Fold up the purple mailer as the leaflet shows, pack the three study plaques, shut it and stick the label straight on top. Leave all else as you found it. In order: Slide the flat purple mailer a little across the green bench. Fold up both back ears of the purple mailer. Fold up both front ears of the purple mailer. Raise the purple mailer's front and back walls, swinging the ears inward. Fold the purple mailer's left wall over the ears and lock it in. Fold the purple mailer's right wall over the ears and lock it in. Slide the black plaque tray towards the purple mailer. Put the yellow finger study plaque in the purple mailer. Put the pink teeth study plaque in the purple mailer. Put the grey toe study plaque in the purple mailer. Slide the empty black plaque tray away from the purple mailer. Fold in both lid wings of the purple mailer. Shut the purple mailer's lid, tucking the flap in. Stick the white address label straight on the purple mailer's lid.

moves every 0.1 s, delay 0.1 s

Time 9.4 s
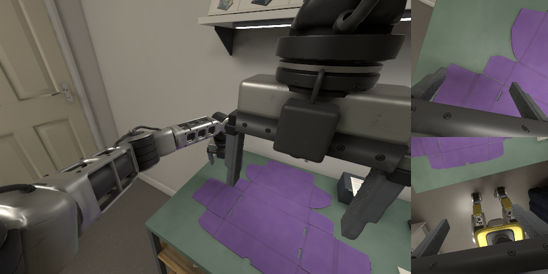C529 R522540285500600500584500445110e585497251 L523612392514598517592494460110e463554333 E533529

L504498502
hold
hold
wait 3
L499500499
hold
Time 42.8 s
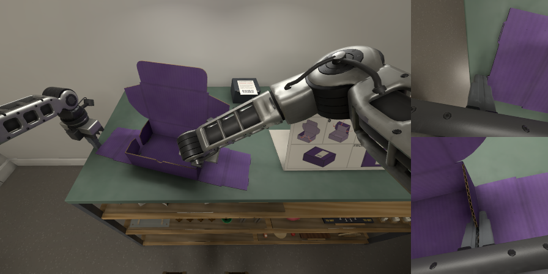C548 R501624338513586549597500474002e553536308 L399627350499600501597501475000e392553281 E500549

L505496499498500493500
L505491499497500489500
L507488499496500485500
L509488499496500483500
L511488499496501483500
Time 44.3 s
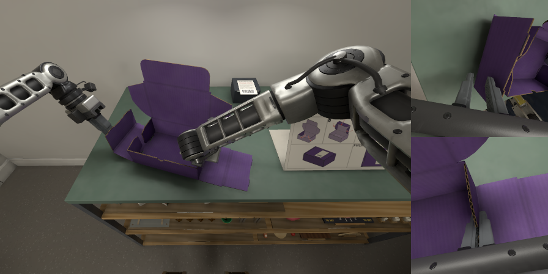C548 R501624338514586549596500472002e553536308 L421607350543590488587456477036e395551285 E500549

L532487504505500516516
L530491500505500518500
L528495497505499518510
L529498495505499518500
L527503494504500515500
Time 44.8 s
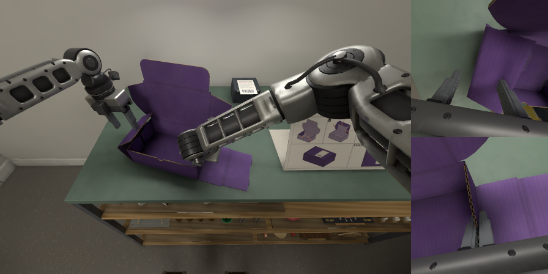C548 R501624338514586549596500473002e553536308 L437602350513599496596486475064e396547288 E500549

L524509494503500510500
L518521496502500505500
L512535498
R497503499 L504541500504500501484e504514498
R497504499 L498539503511500503500
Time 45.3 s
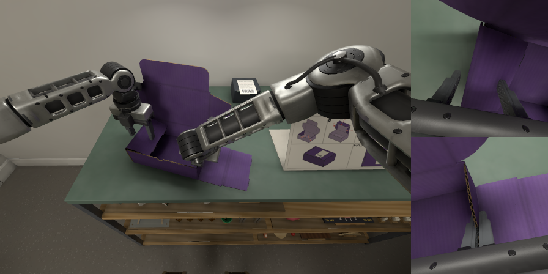C548 R501624338514586549596500473002e553536308 L447612348500600501597500474064e402551292 E500549

R498506499 L492530506516500503488
R498508499 L491519507517501499500
R499509499 L490509509516501497490
L489504510516501496500
L486502512516500497496
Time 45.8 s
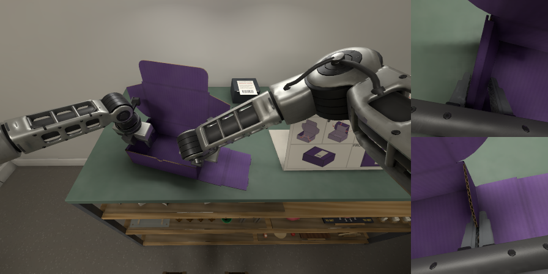C548 R501624339513586549596500473002e552536309 L445623351501597525596506474032e396556285 E500549

L483499513515500498500
L481496512514500499500
L481492511512499500500
L484492509509499500500
hold
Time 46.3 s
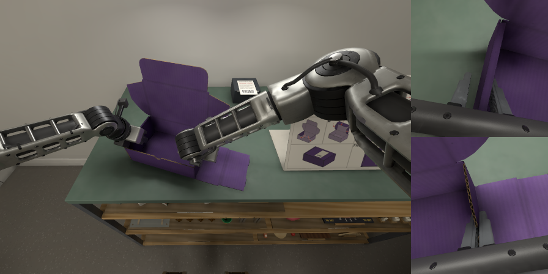C548 R500624339513586549596501472003e552536308 L440621354509587549596505473030e389556276 E500549

L492502505
L493509505501498502500
L493515505
L494519504
L494518503
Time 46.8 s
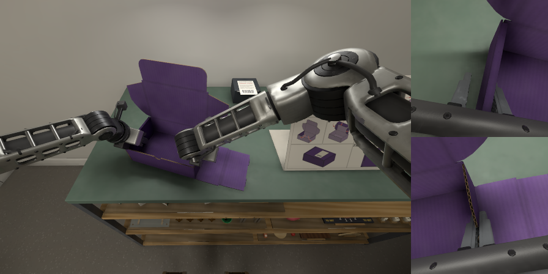C548 R500624339515586549596500472003e551537308 L440623355510585551596505473030e388557275 E500549

L493517503
hold
hold
hold
R501504499 L501511501499501499487
R499501500501497500523 L508507499499503496471e500499501
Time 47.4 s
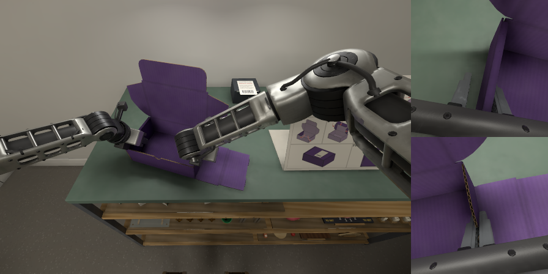C548 R500624340515586549596500472003e551537309 L440624355510586551596505473029e388557276 E500549

R499500500 L509505500500503496500
hold
hold
R500497501
R500482501
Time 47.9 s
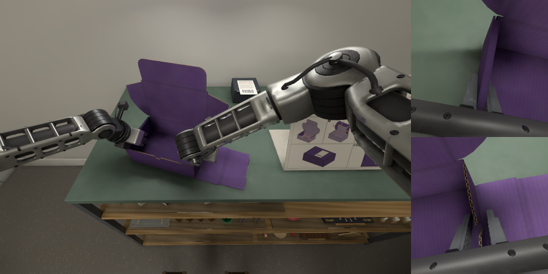C548 R500624339514586549597500474026e551536308 L442623354515586548595500469009e388556276 E500549

R499466501
R499457501
R503458500499500500500
R515468495496501501500
R529480489492501502497
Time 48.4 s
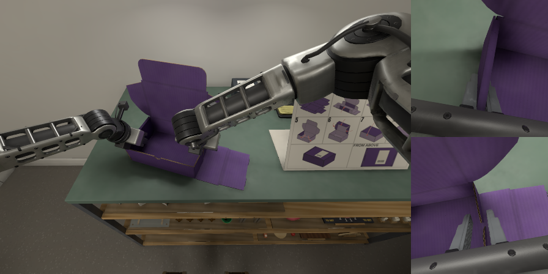C548 R500607339513586550597500474026e556525308 L442623354515586548595500469009e388556276 E500549

R540493485488501503500
R546503482484501504486
R548510480482502505500
R546515480482502505490
R542524481482502505500
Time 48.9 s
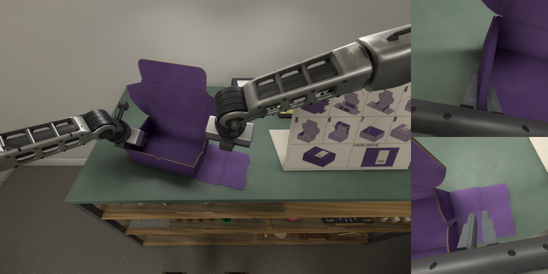C548 R521603330508595529596501472010e581520304 L442623354515586548595500469009e388556276 E500549

R537533483482502505500
R530541487485502504500
R523542491490501502500
R513528495495500501500
hold
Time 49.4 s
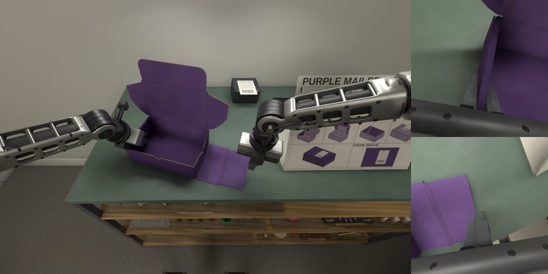C548 R539621322500600501595500469000e596531297 L442623354515586548595500469009e388556276 E500549

R500501501
hold
hold
hold
R499501501
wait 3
R498510502
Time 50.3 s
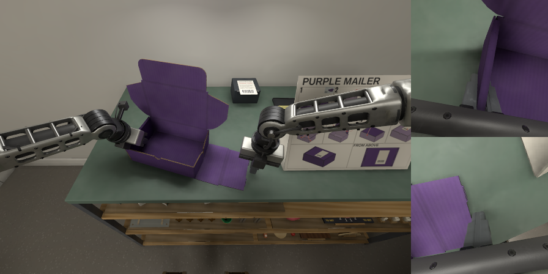C548 R540623321500600500595500470000e597532297 L442623354515586548595500469009e388556276 E500549

R496517502e491508505
R493514502e489507506
R492505504e491503505
R491504504e493503504
R492502503500500502500
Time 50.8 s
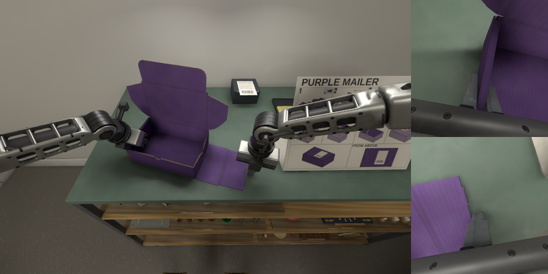C548 R538628322501600500595499470000e593535299 L442624354515586548595501469009e388556276 E500549

R494499503501500505500
R495494503503500509500
R493489503504500513500 L501506501
R491486503505500516500
R489487503506500517500
